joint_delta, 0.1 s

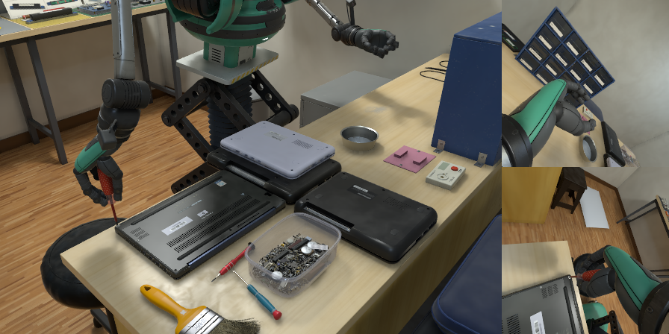R joints -1 135 -65 108 -62 42 -53, 130 -634 88, 11 16 -98, -83 -53 -18, 10, tips 16 33 124, 24 58 125, 6 56 125, -10 43 56, -22 42 51. L joints -66 59 31 137 41 22 95, 363 211 207, 37 -93 -2, -93 -36 -3, 42, tips 15 -18 124, 23 -75 126, 6 -75 125, -10 -40 66, -21 -39 60. Torso joints 228. Base. Camera 765 -1092 584, -47 72 -51, 84 54 -2

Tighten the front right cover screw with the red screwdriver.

R500501500502499498502491t502516495i498490496m500497499r500500500l500500500 L500500500500500500500501t500500500i500500500m500500500r500500500l500500500 B500500500
